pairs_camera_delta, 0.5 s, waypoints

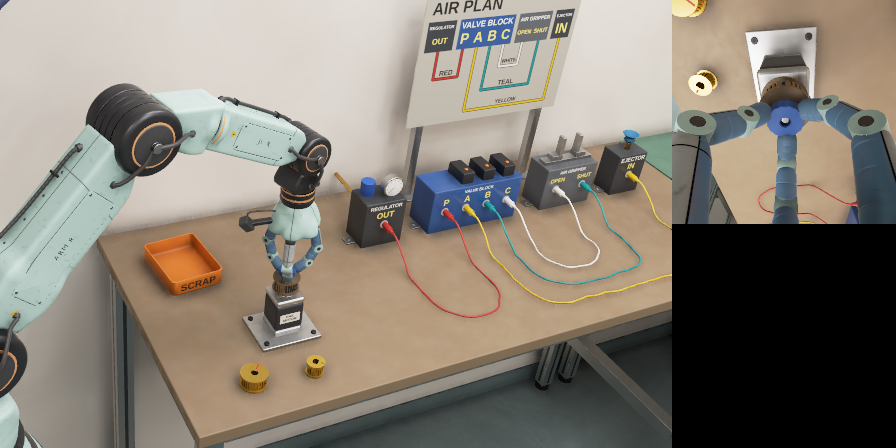R -83 81 1701, -11 82 57, 11 -56 82, 24, tips 0 -20 144, 20 10 145, -13 11 143. Base. Camera 2031, 11 -83 -55

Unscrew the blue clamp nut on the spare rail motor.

position x=-4 y=+0 z=+0 rotation rx=+6.0 ry=-49.3 rz=-33.7 grip=-14 thumb thumb_x=+0 thumb_y=+23 thumb_z=-13 index index_x=-32 index_y=-22 index_z=-24 middle middle_x=+26 middle_y=-15 middle_z=-19 | base forward=+0 left=+0 turn_left=+0.0
